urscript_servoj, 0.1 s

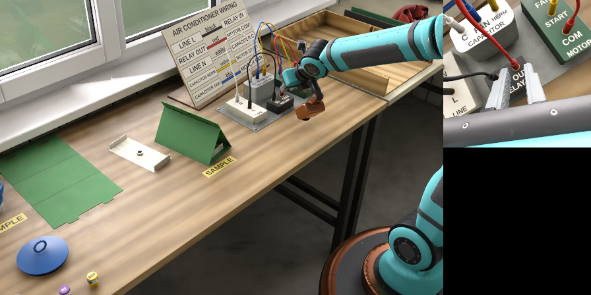R joints 15 -13 131 -26 23 -144, 592 -178 75, 57 -33 -76, -50 -87 0, 21. Base. Camera -52 1072 885, 47 -65 -60, -81 -58 0
servoj([0.2548, -0.2210, 2.2945, -0.4526, 0.4064, -2.5172])
rq_move(206)
set_base([0.000, 0.000, 0.0000])

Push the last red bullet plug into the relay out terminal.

servoj([0.2442, -0.3221, 2.2596, -0.3363, 0.5654, -2.6397])
